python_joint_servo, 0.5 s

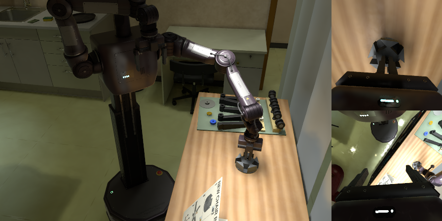R joints 170 10 -112 105 -55 74 -166, 307 26 564, 0 0 -100, 0 100 0, 110. L joints 80 42 -114 53 -60 12 62, 561 404 58, 0 0 -100, 70 71 0, 8. Torso joints 828. Base. Camera 1361 -419 1127, -74 35 -58, 45 89 -4
right.servo_j([2.965, 0.176, -1.954, 1.834, -0.959, 1.287, -2.899])
right.gripper.move(0.110)
left.servo_j([1.393, 0.727, -1.995, 0.927, -1.043, 0.201, 1.079])
left.gripper.move(0.008)
torso.move(0.828)
base.move(0.000, 0.000, 0.000)

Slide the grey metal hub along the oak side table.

right.servo_j([2.970, 0.179, -1.954, 1.836, -0.961, 1.290, -2.901])
left.servo_j([1.414, 0.850, -1.943, 1.268, -1.064, 0.036, 1.418])
left.gripper.move(0.000)
torso.move(0.827)
